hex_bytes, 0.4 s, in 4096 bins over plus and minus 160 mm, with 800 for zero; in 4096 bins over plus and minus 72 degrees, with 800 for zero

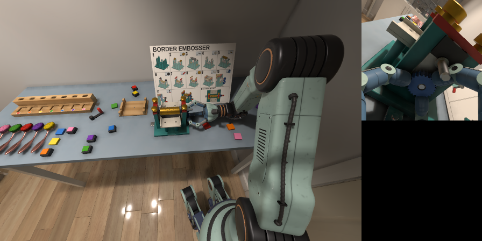R 27 450 372, -99 8 -9, -10 -16 98, 29, tips 0 -23 132, 21 11 132, -19 11 132. Base. Camera 507, 0 80 60, 100 0 0

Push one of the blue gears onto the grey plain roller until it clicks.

7F78057AF800800800E5D800800800800800800800800800800800800
